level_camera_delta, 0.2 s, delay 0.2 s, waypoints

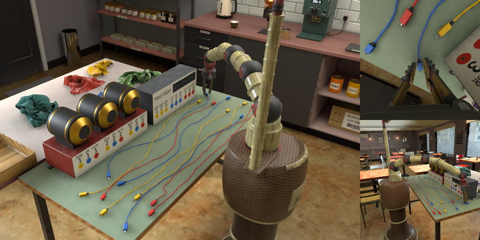R 206 1093 2227, -1 98 17, -100 0 -10, 24. Base. Camera 1135, 1 51 86, 100 -1 0

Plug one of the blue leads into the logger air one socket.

R502510500500495500500 B500500500
